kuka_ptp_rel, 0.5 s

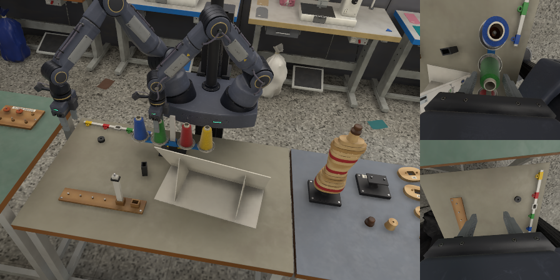R joints 24 22 -16 91 -12 56 -122, 395 -498 236, 0 0 -100, -100 0 0, 60. L joints -63 59 -2 97 -11 43 -18, 257 -185 160, 0 0 -100, -100 0 0, 58. Torso joints 569. Base. Camera 1260 121 1099, -71 -6 -70, -14 99 6

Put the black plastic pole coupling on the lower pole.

L: PTP_REL {A1 -0.25, A2 -3.21, A3 0.51, A4 -0.46, A5 0.30, A6 3.72, A7 -0.14}
L: GRIP(60.4)
